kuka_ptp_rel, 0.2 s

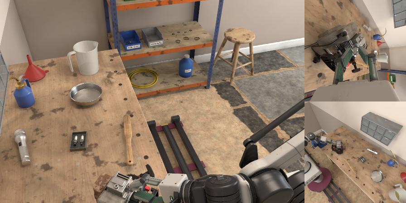R joints -1 -15 129 -52 50 167, 502 -142 181, 66 -59 -47, 17 -49 85, 20. Torso joints 230. Camera 583 284 863, -22 -73 -65, -96 29 0

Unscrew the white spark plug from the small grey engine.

PTP_REL {A1 0.00, A2 -0.02, A3 -0.01, A4 0.01, A5 0.01, A6 0.16}
GRIP(0.4)
